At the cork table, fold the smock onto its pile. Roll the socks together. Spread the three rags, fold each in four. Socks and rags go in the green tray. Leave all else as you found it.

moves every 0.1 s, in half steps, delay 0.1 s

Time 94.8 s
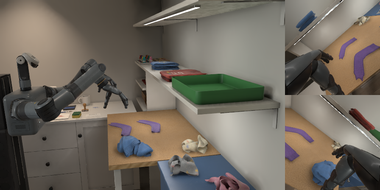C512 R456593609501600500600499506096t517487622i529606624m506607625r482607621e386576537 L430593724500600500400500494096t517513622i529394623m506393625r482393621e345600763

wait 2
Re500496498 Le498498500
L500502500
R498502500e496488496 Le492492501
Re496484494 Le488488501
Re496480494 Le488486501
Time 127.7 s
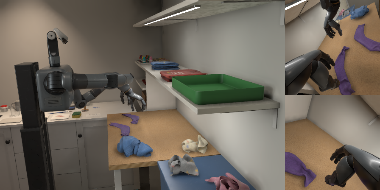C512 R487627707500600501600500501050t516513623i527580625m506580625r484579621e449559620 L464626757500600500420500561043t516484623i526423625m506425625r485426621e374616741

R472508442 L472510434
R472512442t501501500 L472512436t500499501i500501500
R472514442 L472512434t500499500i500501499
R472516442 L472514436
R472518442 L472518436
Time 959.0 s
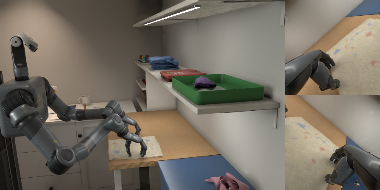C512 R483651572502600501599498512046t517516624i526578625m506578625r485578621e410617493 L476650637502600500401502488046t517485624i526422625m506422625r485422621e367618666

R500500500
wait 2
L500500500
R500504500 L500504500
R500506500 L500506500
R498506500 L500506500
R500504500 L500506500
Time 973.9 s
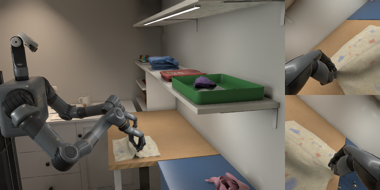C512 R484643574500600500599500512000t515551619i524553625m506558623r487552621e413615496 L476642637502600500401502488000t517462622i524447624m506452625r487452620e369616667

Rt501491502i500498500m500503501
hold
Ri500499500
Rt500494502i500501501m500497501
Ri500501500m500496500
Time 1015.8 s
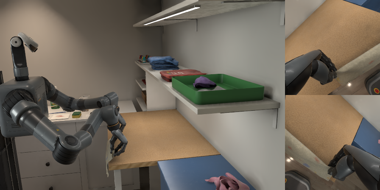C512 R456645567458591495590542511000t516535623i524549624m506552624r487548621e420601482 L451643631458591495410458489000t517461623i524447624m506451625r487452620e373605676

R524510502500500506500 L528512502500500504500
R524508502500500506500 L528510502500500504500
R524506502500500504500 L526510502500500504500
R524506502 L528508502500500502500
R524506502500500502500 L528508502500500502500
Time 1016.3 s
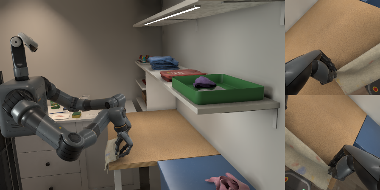C512 R462647568452588494587548511000t516535623i524549624m506552624r487548621e423599486 L459646631452587495413451489000t517461623i524447624m506451625r487452620e380605672

R522506501500500502500 L524508500500500502500
R518504501 L520506501500500502500
R514502501 L514502501
R510502501 L510500501
R504500500498500502500
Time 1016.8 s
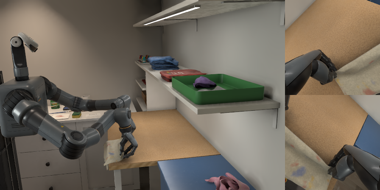C512 R468649568451587494586549511000t516535623i524549624m506552624r487548621e424599489 L465648631450586494414449489000t517461623i524447624m506451625r487452620e386604669

hold
R500500500500500500500
hold
hold
hold
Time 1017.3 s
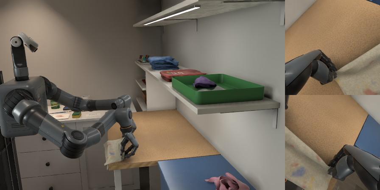C512 R469649568450587494586550511000t516535623i524549624m506552624r487548621e425599489 L466648632450586494414450489000t517461623i524447624m506451625r487452620e386604669

hold
hold
hold
hold
hold
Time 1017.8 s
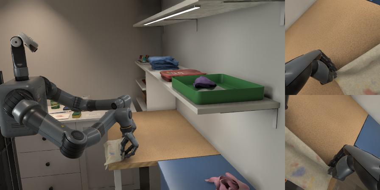C512 R469649568451587494586550511000t516535623i524549624m506552624r487548621e425599489 L466648632450586494414450489000t517461623i524447624m506451625r487452620e386604669

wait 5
Rt505531487
Rt504526489i499486493m500494496r500502500 Lt503477490i499512494m500507495r500498501
Rt502512496i500502500m500503499r499510501 Lt501492496i500501498m500496498r499492501
Rt501497500i501512500m500511500r499514500 Lt500506500i501490500m500491498r499485501
Rt501493501i501515500m500512501r499511500 Lt500511502i501489501m500486500r499488500
Rt501490501i501515499m500511500r499507499 Lt499514502i501488501m500485500r499493499
Rt500494501i501508500m500504500r499506500 Lt500508502i500495501m500491501r500495500
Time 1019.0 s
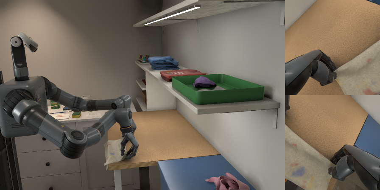C512 R469649568451587494586550511009t517534623i525558625m506561624r486560621e425599489 L466648632450586494414450489007t517465622i525440624m506443624r486440621e386604669

Ri500502500 Lt500502500i500499500m500497500
Lm500501500r500497500
Lm500501500
Ri500499500
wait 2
R504500500 L504500500
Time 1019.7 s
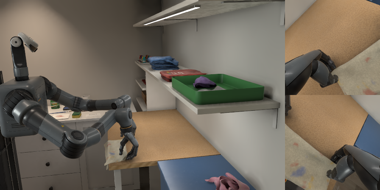C512 R469649568451587494586550511021t517528624i525565624m506565624r486566621e425599489 L466648632450586494414450489020t517471624i525435625m506435624r486435621e386604669

R510498499 L510500501
R518498499 L516498501
R522496501 L520496501
R522494499 L520494503
R522490497 L518492503
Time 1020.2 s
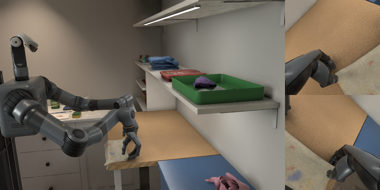C512 R473648568450587494586550511021t517528624i525565624m506565624r486566621e426598491 L470647632450586494414450489020t517471624i525435625m506435624r486435621e388603667

R520486497 L516488503
R516482499 L516484505
R512480497500500498500 L512482505500500498500
R508478497500500494500 L508478505500502494500
R502476496501498490500 L504476504501502490500
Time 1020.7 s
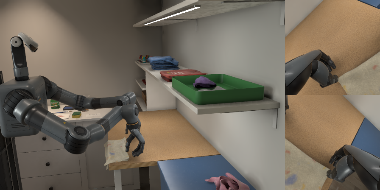C512 R477644567451587494586549511021t517528624i525565624m506565624r486566621e428596492 L474643633451587495414451490020t517471624i525435625m506435624r486435621e392601666

R500474496503498488500 L502476502501504488500
R500476498503498486500 L502476502501506484500
R500478498501498484500 L502476502501506484500
R498482498501498486500 L500480502501504486500
R498486498503498492500 L498486500501504490500
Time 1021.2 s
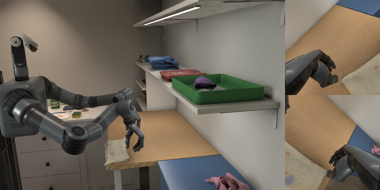C512 R478637567463593494592537513021t517528624i525565624m506565624r486566621e427594488 L475637634463593497408463493020t517471624i525435625m506435624r486435621e389600669

R500492498502500496500 L498492500
R500498500 L500498500500500498500
hold
hold
hold
R494498502500500496500t500497500i500503500m500503500r500503500 L498500500500502500500t500503500i500497500m500497500r500497500
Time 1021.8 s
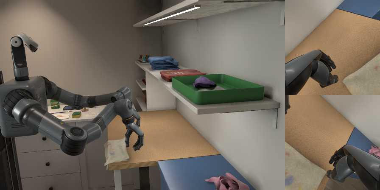C512 R478636566466594495593534514021t517528624i525565624m506565624r486566621e426594487 L475636634466594498406466494020t517471624i525435625m506435624r486435621e387600671

R488496503501498490500t500492500i501508500m500508500r499508500 L498498500500504498500t500509500i501492500m500492500r499492500
R482496503501496484500t500487500i501514500m500513500r499510500 L498498498500508496500t500513500i501488500m500488500r499489500
R476494504503496480500t500486500i501514500m500514500r499511500e486502475 L498496496500512494500r499490500
R470494506506496474500r499510500e482504471 L496496496500514494500
R465494508506496470500 L494496494501518492500
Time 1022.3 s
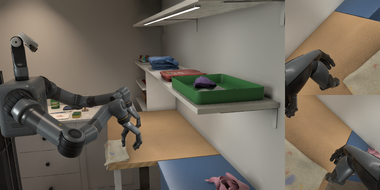C512 R475635567477597496596524516045t517517624i526578625m506578624r485576621e424595483 L474635634469595500405469500042t517483624i526424625m506424624r485424621e386600672

R461498509506496468500 L494496494499520492500
R459498511506494468500 L495496492499520492500
R459500513506494468500 L495498490498522494500
R459502513506496468500 L495498490498524494500
R459502511506496468500 L495498490497524492500
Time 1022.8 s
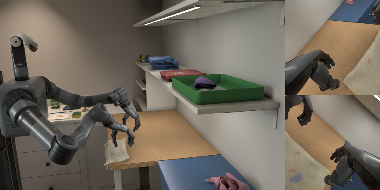C512 R465634571507600501597493522054t517512624i527582624m506582624r484582621e417599476 L473635632476597505405475518046t517485624i526422625m506422624r485422621e382601674

R457504513508496468500 L493500487497524492500
R453508515508494468500 L493500485496526494500
R451512515508494468500e476522494 L493500483496528494500
R451516515508496468500e478522499 L491502481496530494500
R451518517508494468500 L491502479496530494500
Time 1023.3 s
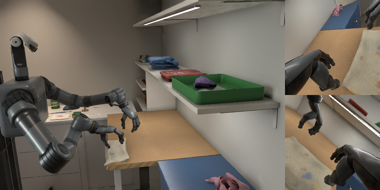C512 R454635575537593509589462524054t517512624i527582624m506582624r484582621e410605474 L472634628484599507411483542046t517485624i526422625m506422624r485422621e379601675

R451522519510494471500 L492500477496530494500
R453524519510494471500 L490500475496532494500
R459524519510494471500 L490500473494532496500
R462524522510494471500 L492502473494532496500
R469526520510494473500e495518522 L494502474494532496500
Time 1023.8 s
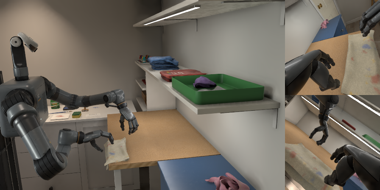C512 R442640580561577520573436524054t517512624i527582624m506582624r484582621e404613475 L469635621492599507427489567046t517485624i526422625m506422624r485422621e378601676

R474526522510494473500 L492502471494532498500
R480528525510494473500 L492502469492532497500
R482532525510494473500 L492504467492532497500
R484532525510494475500 L492504463492532495500
R486534525512494477500 L493506461492532497500
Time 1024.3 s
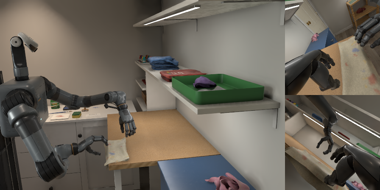C512 R435647587578556529552417520054t517512624i527582624m506582624r484582621e402619483 L467636613498600503451496587046t517485624i526422625m506422624r485422621e381601674

R488536523510494477500 L493508461494532498500
R491534521509496479500 L493510461496530498500
R495528518507498484500 L492512463498528500500
R499524514505498488500 L494512470498524500500
R503516508503500492500 L496514478498516500500
